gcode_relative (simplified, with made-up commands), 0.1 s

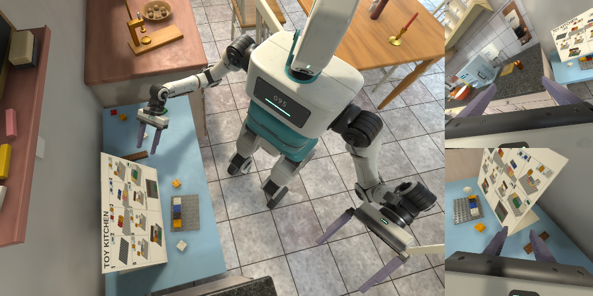R 494 -379 138, 67 22 -70, 31 -95 0, 60. L 397 406 406, 92 -13 -37, -30 -85 -43, 128. Base. Camera 626 170 1078, -35 -29 -89, -68 73 3

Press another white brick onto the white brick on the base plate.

T1 G91 G1 X-9.0 Y-21.8 Z0.0 A0.2 B0.0 C-1.7 S60.1
